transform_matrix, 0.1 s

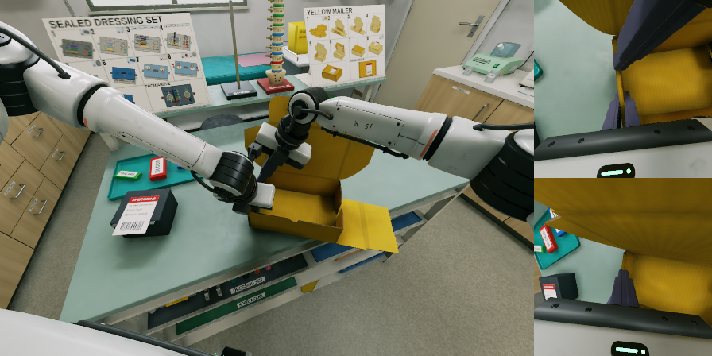R 529 116 91, 6 39 -92, 0 -92 -39, 0. L 470 124 33, 41 0 -91, 0 -100 0, 9. Base. Camera 145 16 498, 69 15 -71, 21 -98 0
right matrix: 0.998 0.001 0.061 0.529 -0.023 -0.920 0.392 0.116 0.057 -0.393 -0.918 0.091; gripper: 0.000
left matrix: 0.910 0.001 0.414 0.470 0.000 -1.000 0.002 0.124 0.414 -0.002 -0.910 0.033; gripper: 0.009
base: 0.000 0.000 0.000

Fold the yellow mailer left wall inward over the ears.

right matrix: 0.998 -0.001 0.057 0.528 -0.022 -0.927 0.375 0.116 0.052 -0.375 -0.925 0.075; gripper: 0.040
left matrix: 0.914 0.000 0.406 0.468 0.000 -1.000 0.001 0.124 0.406 -0.001 -0.914 0.022; gripper: 0.006
